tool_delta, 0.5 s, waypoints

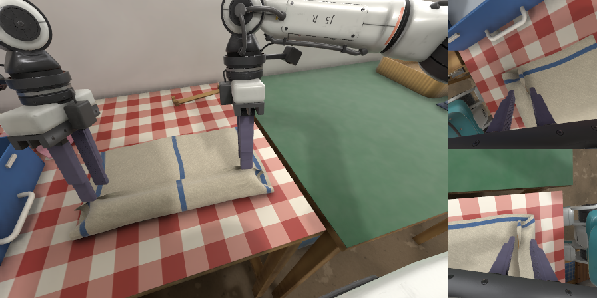R 45 315 290, 6 96 -26, 2 -26 -97, 34. L -245 315 215, 6 97 -26, -2 26 97, 34. Base. Head -19 45. Camera 391, 0 71 71, 100 0 0

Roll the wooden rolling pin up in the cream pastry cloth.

R478537514515492539509 L466476513485508539509 B500500500
